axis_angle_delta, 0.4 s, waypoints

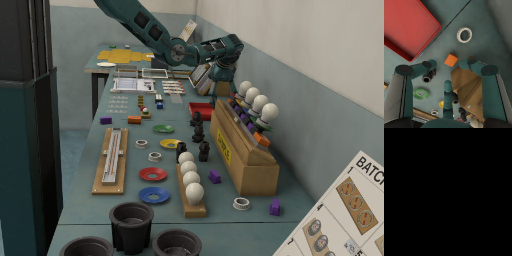R 472 380 901, 3 -4 -100, 44 -90 5, 53, tips 0 -35 152, 30 17 152, -30 17 152. Base. Camera 394 -1071 1318, -1 94 -34, 100 4 7

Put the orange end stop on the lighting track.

position: 0.0 -0.6 -7.8; rotation: -0.73 -0.68 0.00 4.3; gripper: 5.4; index: 0.0 0.1 0.1; middle: 0.0 0.1 0.1
base: 0.0 0.0 0.0
